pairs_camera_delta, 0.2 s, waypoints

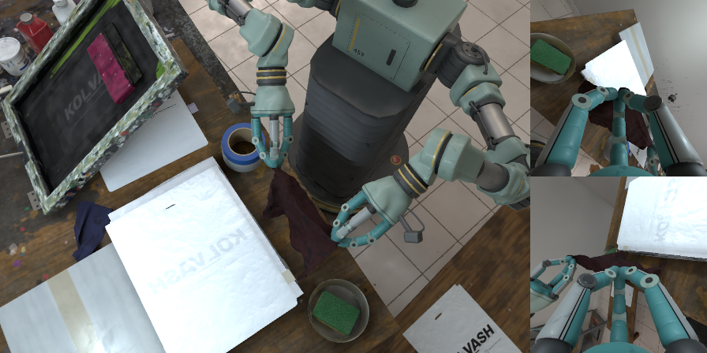R 17 -35 846, 3 98 20, -6 -20 98, 0, tips 0 -5 148, 4 5 148, -8 6 150. L 142 112 779, -69 63 35, -45 1 -89, 0, tips 0 7 147, 10 -4 146, -5 -2 147. Camera 1029, 0 -40 -91

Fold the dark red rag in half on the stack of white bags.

R: position x=+0 y=-3 z=-5 rotation rx=-0.5 ry=+0.1 rz=+0.0 grip=+13 thumb thumb_x=+0 thumb_y=+17 thumb_z=-9 index index_x=-17 index_y=-13 index_z=-13 middle middle_x=+23 middle_y=-15 middle_z=-16 | L: position x=+0 y=-1 z=-4 rotation rx=-0.1 ry=+0.0 rz=+0.2 grip=+5 thumb thumb_x=+0 thumb_y=-15 thumb_z=-9 index index_x=-17 index_y=+9 index_z=-11 middle middle_x=+18 middle_y=+10 middle_z=-13
